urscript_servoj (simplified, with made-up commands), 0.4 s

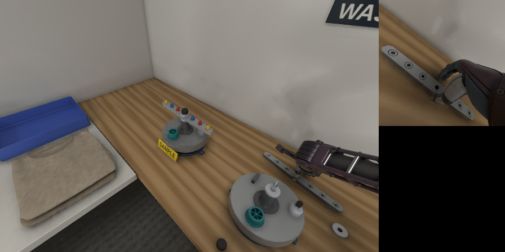R joints 95 18 -125 75 62 -58 99, 631 -102 27, 0 0 -100, 91 -42 0, 41, tips 13 13 104, 20 66 105, 5 66 105, -8 33 56, -18 33 50. Torso joints 606. Base. Camera 125 43 539, 66 40 -63, 52 -85 0
servoj([1.6659, 0.3151, -2.1745, 1.3128, 1.0735, -1.0178, 1.7352])
rq_move(125)
set_thumb([0.013, 0.013, 0.104])
set_index([0.020, 0.066, 0.105])
set_middle([0.005, 0.066, 0.105])
set_ring([-0.008, 0.033, 0.056])
set_little([-0.018, 0.033, 0.050])
set_torso([0.606])
set_base([0.000, 0.000, 0.0000])

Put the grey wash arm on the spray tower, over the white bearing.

servoj([1.6320, 0.3048, -2.1762, 1.2906, 1.0477, -1.0046, 1.7498])
rq_move(162)
set_thumb([0.013, 0.019, 0.105])
set_index([0.020, 0.059, 0.105])
set_middle([0.005, 0.059, 0.105])
